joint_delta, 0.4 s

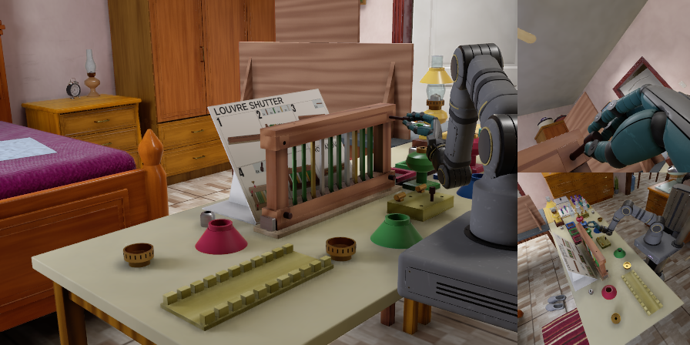R joints 51 58 -3 97 -12 -93 81, 468 -411 207, 98 -2 20, -12 -86 50, 7, tips 13 30 105, 21 50 106, 5 49 106. Torso joints 520. Base. Camera -262 1007 479, 64 -72 -25, -75 -66 -3

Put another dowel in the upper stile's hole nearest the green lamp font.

R498500501498501502499503t500498500i500502500m500502500 B500500500
